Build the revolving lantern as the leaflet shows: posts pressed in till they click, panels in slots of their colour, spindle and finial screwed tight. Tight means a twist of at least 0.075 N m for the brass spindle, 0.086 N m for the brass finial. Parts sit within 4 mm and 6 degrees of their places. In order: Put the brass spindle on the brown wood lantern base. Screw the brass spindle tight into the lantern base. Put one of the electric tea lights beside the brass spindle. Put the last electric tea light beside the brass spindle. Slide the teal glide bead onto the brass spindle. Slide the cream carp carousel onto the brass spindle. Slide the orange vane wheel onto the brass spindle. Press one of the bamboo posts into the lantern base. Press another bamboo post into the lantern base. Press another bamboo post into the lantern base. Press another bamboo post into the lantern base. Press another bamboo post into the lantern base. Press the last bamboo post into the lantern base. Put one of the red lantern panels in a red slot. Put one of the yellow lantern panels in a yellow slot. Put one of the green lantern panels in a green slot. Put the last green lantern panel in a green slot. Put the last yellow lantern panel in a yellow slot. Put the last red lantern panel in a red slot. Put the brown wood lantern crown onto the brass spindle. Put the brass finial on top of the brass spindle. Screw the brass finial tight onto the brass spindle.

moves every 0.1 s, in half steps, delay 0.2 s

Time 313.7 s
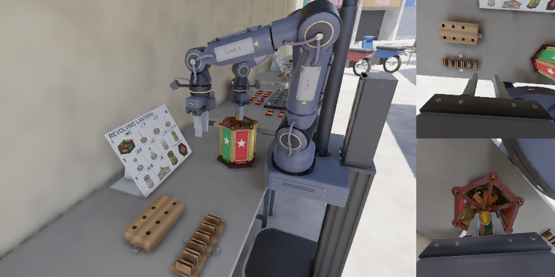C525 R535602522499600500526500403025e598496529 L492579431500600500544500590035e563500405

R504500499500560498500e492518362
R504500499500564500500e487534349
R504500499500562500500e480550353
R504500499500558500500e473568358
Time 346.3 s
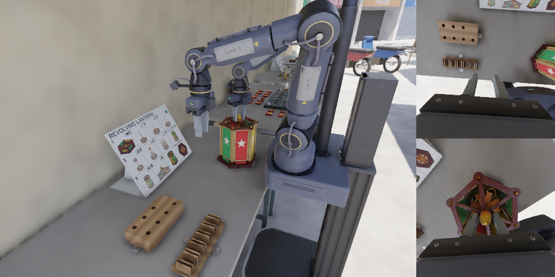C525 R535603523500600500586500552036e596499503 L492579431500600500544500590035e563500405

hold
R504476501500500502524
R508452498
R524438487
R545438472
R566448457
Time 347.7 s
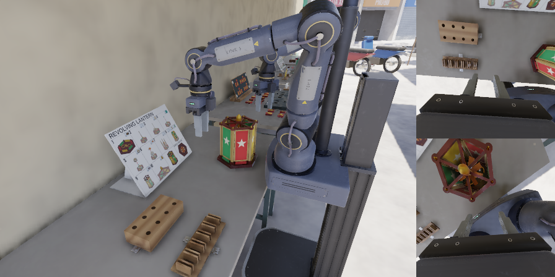C525 R562585504499600500586500552060e634497512 L492579431500600500544500590035e563500405

hold
hold
hold
hold
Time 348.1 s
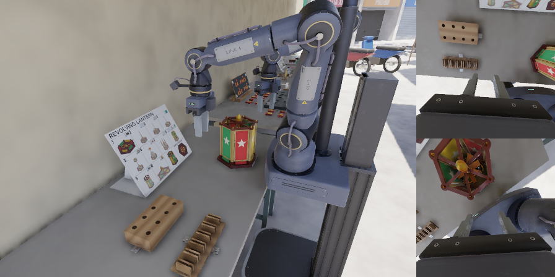C525 R562585504500600500586500552060e634497512 L492579431500600500544500590035e563500405

hold
hold
hold
hold
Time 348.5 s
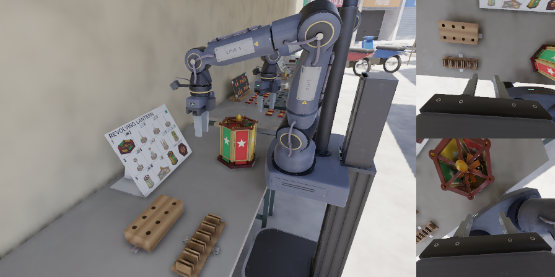C525 R562585504500600500586500552060e634497511 L492579431500600500544500590035e563500405

done
